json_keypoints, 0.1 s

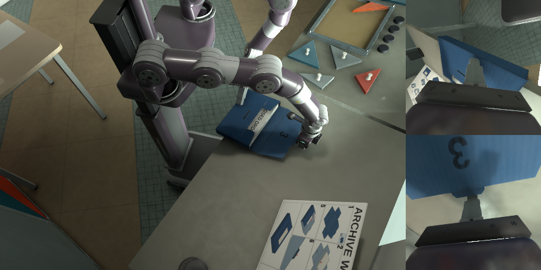R 560 -96 21, 0 0 -100, 33 94 0, 0. L 265 43 46, -8 -65 -76, 36 69 -63, 0. Base. Camera 421 -655 1029, -24 44 -87, 95 30 -11
{"right": {"points": [560.5, -95.9, 141.0, 557.0, -105.3, 21.0, 563.5, -86.4, 21.0]}, "left": {"points": [275.2, 121.2, 136.6, 268.7, 50.2, 39.5, 261.4, 36.5, 52.1]}, "base": [0.0, 0.0, 0.000]}

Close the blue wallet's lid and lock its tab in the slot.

{"right": {"points": [560.3, -96.2, 140.6, 556.7, -105.6, 20.6, 563.3, -86.7, 20.6]}, "left": {"points": [276.1, 119.6, 133.1, 269.8, 49.4, 35.5, 262.4, 35.2, 48.3]}}
